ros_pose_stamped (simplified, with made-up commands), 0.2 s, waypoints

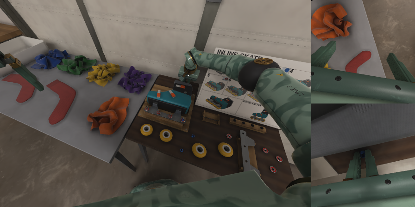R 664 -297 816, 14 -11 -98, 56 83 -1, 11. L 398 320 1108, 0 0 -100, -45 89 0, 110. Base. Camera 160 -12 1315, 60 -10 -80, -16 -99 0
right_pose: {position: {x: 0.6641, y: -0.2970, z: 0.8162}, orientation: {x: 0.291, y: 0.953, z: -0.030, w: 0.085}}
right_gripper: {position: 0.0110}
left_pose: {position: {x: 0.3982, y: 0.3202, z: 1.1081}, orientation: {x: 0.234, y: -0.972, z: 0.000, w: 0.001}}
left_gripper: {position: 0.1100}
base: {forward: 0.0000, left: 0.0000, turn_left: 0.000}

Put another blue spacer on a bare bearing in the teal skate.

right_pose: {position: {x: 0.6646, y: -0.2970, z: 0.8326}, orientation: {x: 0.291, y: 0.952, z: -0.030, w: 0.085}}
right_gripper: {position: 0.0000}
left_pose: {position: {x: 0.3983, y: 0.3202, z: 1.1080}, orientation: {x: 0.234, y: -0.972, z: 0.000, w: 0.002}}
base: {forward: 0.0000, left: -0.0001, turn_left: 0.000}
